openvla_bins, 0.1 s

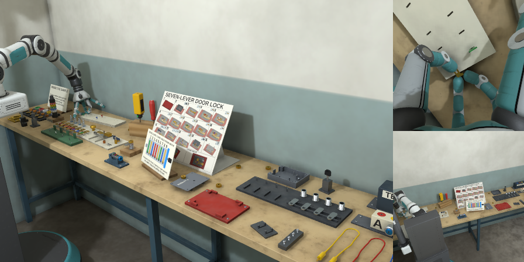R -679 -102 2479, 27 95 17, -76 10 64, 17, tips 0 -17 132, 113 -37 129, 10 13 132, -10 13 132, -113 -37 129. Base. Camera 750, -5 -94 -35

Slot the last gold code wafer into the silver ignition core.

128 128 128 125 130 123 28 128 128 128 128 128 128 128 128 128 128 128 128 128 128 128 128 128 128
